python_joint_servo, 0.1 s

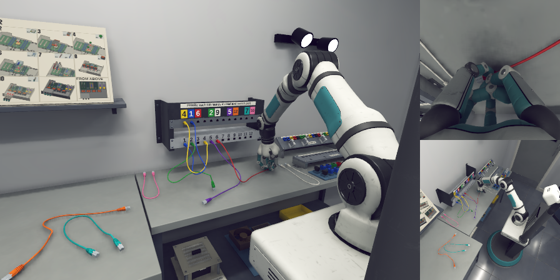R joints 19 47 81 -14 48 -18, 662 -256 871, 2 -21 -98, 99 14 -1, 7, tips 0 -2 140, -14 5 115, 5 13 139, -9 16 142, 20 7 90. Torso joints 653. Base. Camera -142 447 1308, 87 -40 -27, -41 -91 2
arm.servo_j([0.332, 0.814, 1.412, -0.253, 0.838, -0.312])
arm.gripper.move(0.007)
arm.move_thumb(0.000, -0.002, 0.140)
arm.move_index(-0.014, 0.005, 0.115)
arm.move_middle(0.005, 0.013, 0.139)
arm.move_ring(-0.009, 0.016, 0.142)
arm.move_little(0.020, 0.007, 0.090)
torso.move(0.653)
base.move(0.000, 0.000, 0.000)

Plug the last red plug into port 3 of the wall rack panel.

arm.servo_j([0.329, 0.794, 1.417, -0.250, 0.853, -0.313])
arm.gripper.move(0.000)
arm.move_thumb(0.000, 0.014, 0.127)
arm.move_index(-0.019, 0.006, 0.107)
arm.move_middle(0.002, 0.001, 0.132)
arm.move_ring(-0.005, 0.005, 0.136)
arm.move_little(0.019, 0.007, 0.093)
